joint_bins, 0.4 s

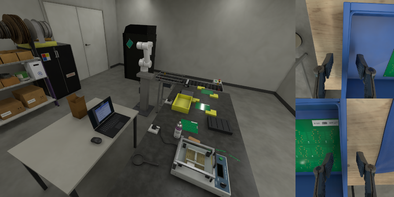R joints 97 34 -92 89 -87 90 -125, 545 -158 957, 0 0 -100, 0 -100 0, 48. L joints 108 28 -110 85 105 -79 52, 557 137 952, -1 0 -100, -2 -100 0, 48. Torso joints 328. Base. Camera -253 1054 1706, -80 -32 -52, -40 92 5

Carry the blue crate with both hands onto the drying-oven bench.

147 131 139 135 144 149 135 169 150 133 136 136 143 108 132 169 128 128 128 128
